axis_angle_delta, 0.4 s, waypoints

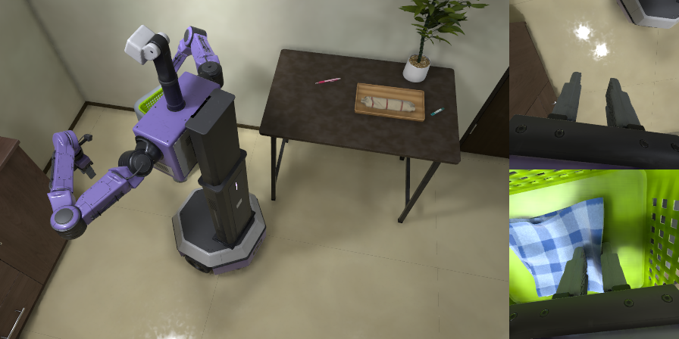R 476 -384 548, 0 0 -100, -21 -98 0, 22. L 349 301 862, 0 0 -100, -100 8 0, 35. Base. Camera -719 689 2186, 30 -46 -84, -87 -49 -4

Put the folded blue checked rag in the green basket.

right position: -0.4 -2.0 2.8; rotation: -0.80 0.33 -0.51 0.1
left position: 0.0 0.0 0.0
base: 0.0 0.0 0.0
